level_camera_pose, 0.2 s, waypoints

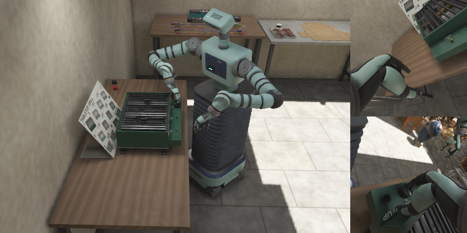R 11 1041 1595, 1 100 -1, 50 -1 -87, 49, tips 13 9 104, 17 70 105, 3 70 105. L 146 964 1191, -1 100 0, 94 1 34, 31, tips 13 -9 105, 12 -69 106, 5 -36 62. Base. Camera 1176, 1 59 81, 100 -1 0
R503760649501600499550499413049t500500500i500500500m500500500 L537741548499600500594501534031t500500500i500500500m500500500 B500500500

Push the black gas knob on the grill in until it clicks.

R503764649500600500550500413049i501500500m500500501 L536741548500600500594500534031
